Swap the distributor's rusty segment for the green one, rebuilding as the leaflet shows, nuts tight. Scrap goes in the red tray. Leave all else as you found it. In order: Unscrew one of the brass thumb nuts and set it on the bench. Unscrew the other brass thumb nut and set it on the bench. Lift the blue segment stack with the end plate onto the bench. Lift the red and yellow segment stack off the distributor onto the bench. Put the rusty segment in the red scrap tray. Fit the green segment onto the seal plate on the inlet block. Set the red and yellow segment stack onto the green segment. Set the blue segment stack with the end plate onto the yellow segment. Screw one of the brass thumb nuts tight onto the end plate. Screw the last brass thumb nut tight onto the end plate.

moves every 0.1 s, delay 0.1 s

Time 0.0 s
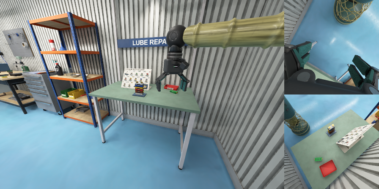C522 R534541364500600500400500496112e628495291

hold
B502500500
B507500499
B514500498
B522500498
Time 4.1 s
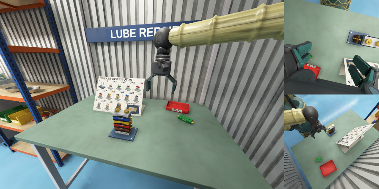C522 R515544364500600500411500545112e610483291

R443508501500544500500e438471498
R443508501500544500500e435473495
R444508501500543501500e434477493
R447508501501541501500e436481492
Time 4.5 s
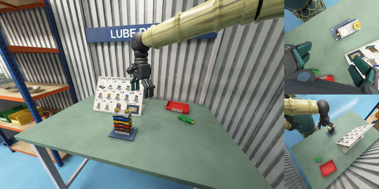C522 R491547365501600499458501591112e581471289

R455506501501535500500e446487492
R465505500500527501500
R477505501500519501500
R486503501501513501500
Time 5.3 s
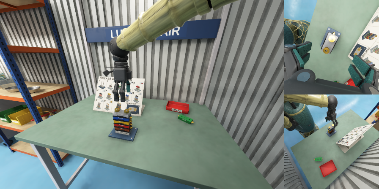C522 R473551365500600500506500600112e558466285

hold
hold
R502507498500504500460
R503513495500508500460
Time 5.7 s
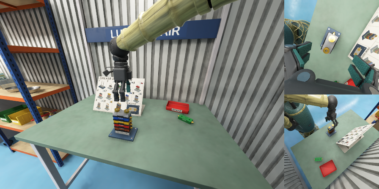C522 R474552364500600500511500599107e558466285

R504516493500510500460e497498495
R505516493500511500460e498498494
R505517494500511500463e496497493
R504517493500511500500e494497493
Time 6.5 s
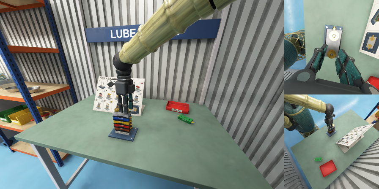C522 R477566360500600500543500590037e552464279

R500505500500507500500
hold
hold
R500500500500500500478
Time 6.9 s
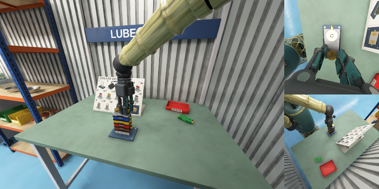C522 R477567360500600500549500587036e551463278

hold
hold
hold
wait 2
R499500499500476500500
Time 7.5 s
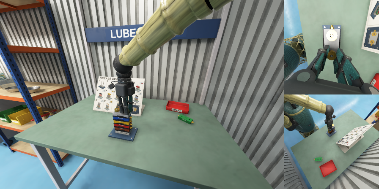C522 R477567360500600500549500587024e551463278

R499500499500451500500e538512531
R500499500499442501500
R500499500499442501500e545522539
R500499500499441501500
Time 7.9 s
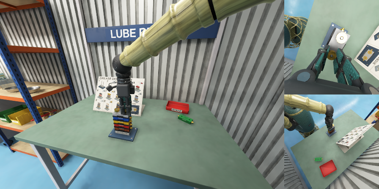C522 R477567360501600501472499596023e567470292

R500499500499441501500e538527538
R500499500499442501500
R500499500499442501500e530530536
R500499500499442501500
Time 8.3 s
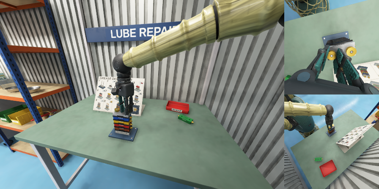C522 R477567360501600501407500538023e581481307

R500499500499442501500e523532533
R500499500499442501500
R501499501499442501500e517532529
R501499501500443501500e515532528
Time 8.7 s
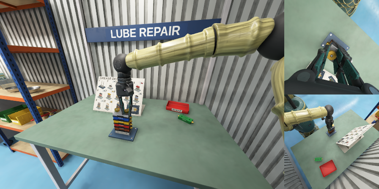C522 R477567360500600500412500453023e589494320

R501499501500444501500
R501499501500445501500e510529523
R501499501500445501500
R501499501500444501500e507529521
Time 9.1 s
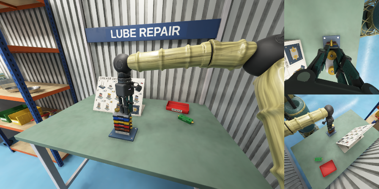C522 R477567360500600500467500406023e594507330

R501499501500445500500
R501499501500445500500e504527518
R501499501500445500500
R502499501500445500500e502526516
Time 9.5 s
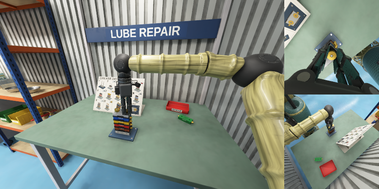C522 R477567360500600500548500413023e595518338

R502499501500446500500
R502499501500447501500e500525514
R502499501500448501500e500526514
R502499501500447500500
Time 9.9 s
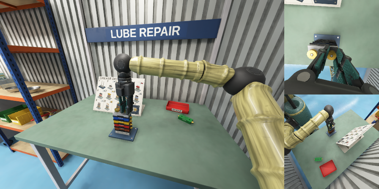C522 R477567360500600500599500485023e595529345

R502499501500447500500e498522512
R502500501500448501500
R502500501500447501500e497523511
R502500501501447500500e496523511
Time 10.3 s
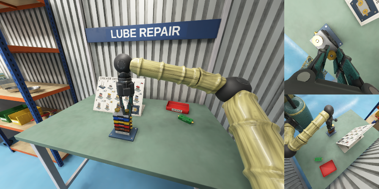C522 R477567360500600500585500553023e594539350

R502500501500447500500
R502500501500447500500e495520509
R502500501500461500500
R502500501500483500500
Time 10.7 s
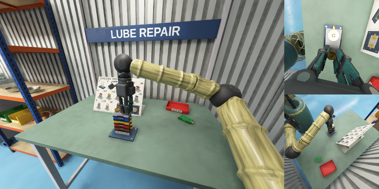C522 R477567360500600500524500597023e592547353

hold
hold
R502500501500500499511
hold
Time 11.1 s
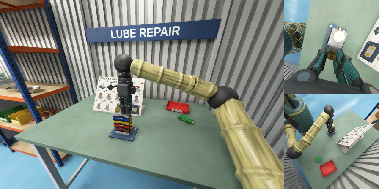C522 R477567360499600500515500599023e592548354

hold
hold
R499500499500506500500
R499500500500525500500e502492496
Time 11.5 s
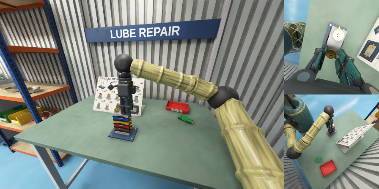C522 R477567360500600500519500598034e592547353

R500500500500544500500e504485493
R499499499500552499500e504480491
R499499499500554499500e504478490
R500500499500554500500
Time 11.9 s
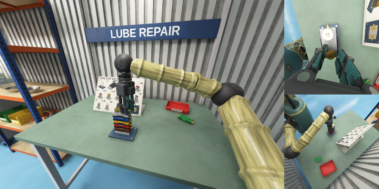C522 R477567360500600500573500569034e593539350

R500499500500554500500e505478489
R500499500500553500500
R499500500500554500500e502478488
R500499499500554499500
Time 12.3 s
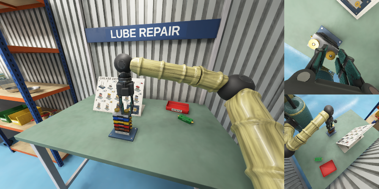C523 R477567360500600500600500493034e595529344

R500499499500553500500e501477487
R499499500500553500500e501478487
R500499500500554500500e499477486
R499499500500554499500
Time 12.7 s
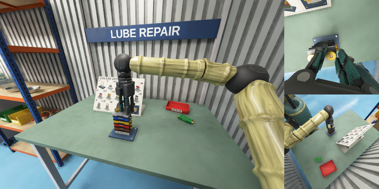C523 R477567360500600500555500417034e595519338

R499499499500554500500e497474483
R499499499500555500500e497475483
R500500500500556499500e495474481
R500500500500556499500e493473480
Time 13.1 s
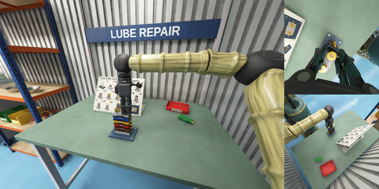C522 R477567360500600500475500403034e593507330

R499499499500556500500
R500499500500557500500e491471477
R500499500500557500500e489473477
R499499500500557499500e486472475
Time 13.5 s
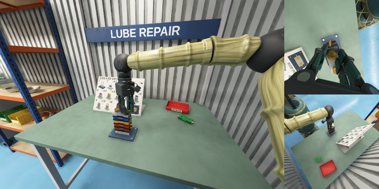C522 R477567360500600500416500446034e589495321

R499499499500559499500e483470472
R499499499501559500500
R500500499500559500500e479470469
R500499499500559499500e476473470
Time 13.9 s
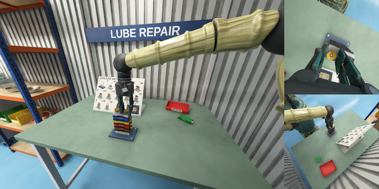C522 R477567360500600500405500532034e581482307

R500500500500559499500
R499500500500559500500e468474465
R499499499500558500500e466476465
R500499500500558499481e462478464
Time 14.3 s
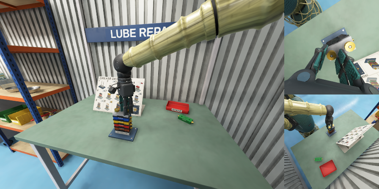C522 R477567360500600500466500594034e568470293

R499499500500543499500
R499500499501519500500
hold
R500500500500500500500
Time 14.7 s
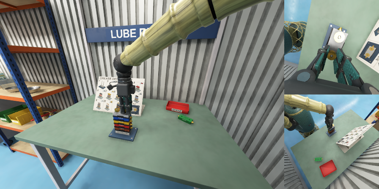C522 R477567360500600500516500599023e559466285

R500500500500484500500e513506512
R500500500500460500500e530515527
R500500500500445500500
R500500500500440501500e538525539
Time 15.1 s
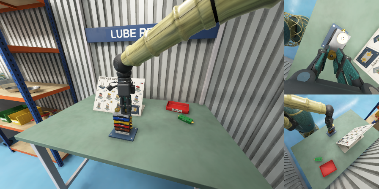C523 R477567360501600501467500595023e568471293

R500500500499440501500e538529540
R500500500499440501500e533531538
R500500500499440501500
R500500500499440501500e525532534
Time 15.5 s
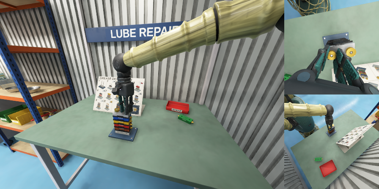C523 R477567360501600500406500533023e582483309

R500500500500440501500e523534534
R500500500500440501500
R500500500499441501500e517532529
R500500500499442501500e514533528
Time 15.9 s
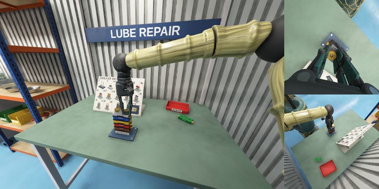C522 R477567360501600501410501457023e590496322

R500500500499443501500e512532525
R500500500500444501500e510531523
R500500500500444501500
R500500500499443501500e506529521
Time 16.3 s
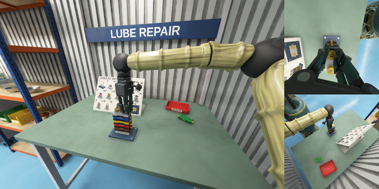C523 R477566360500600501485501401023e593508331

R500500500499444501500e505530521
R500500500499445501500e503528519
R500500500500446501500e502526517
R500500500500446501500e501526516
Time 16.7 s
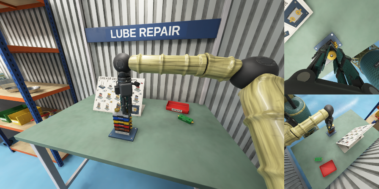C522 R477567360500600500564500423023e595520339

R500500500500447501500e501525514
R500500500500447501500e499525514
R500500500500446501500
R500500500500446501500e498525513
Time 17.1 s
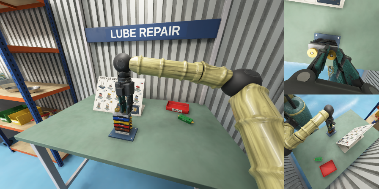C522 R477567360500600500600500493023e594530345

R500500500500446501500
R500500500500446501500e497523511
R500500500500447501500e496523511
R500500500500447501500e495523511
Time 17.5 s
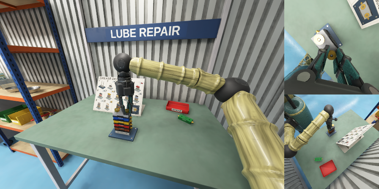C522 R477566360500600500580500560023e593540350

R500500500500446501500e495523510
R500500500500451501500
R500500500499471500500
hold
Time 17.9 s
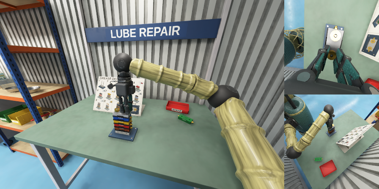C522 R477566359500600500519500598023e591547353

R500500500500499500500
Re499505502
hold
hold
